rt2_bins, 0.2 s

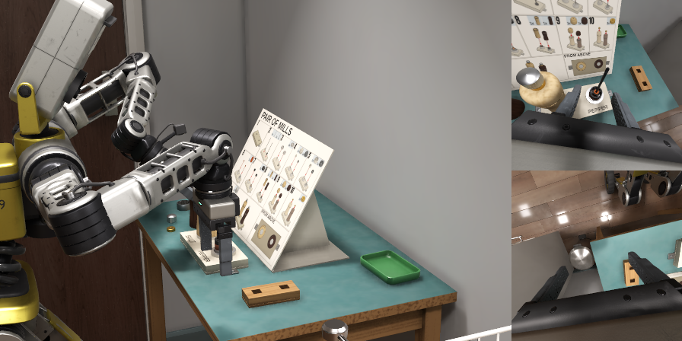R 301 -379 164, 0 0 -100, 0 100 0, 110. L 372 -40 158, 68 -30 -67, -40 -91 0, 56. Base. Camera -79 -1690 773, 32 90 -31, 94 -34 -2

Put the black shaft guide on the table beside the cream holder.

0 128 128 128 128 128 128 0 132 120 95 128 128 140 126 128 128 128
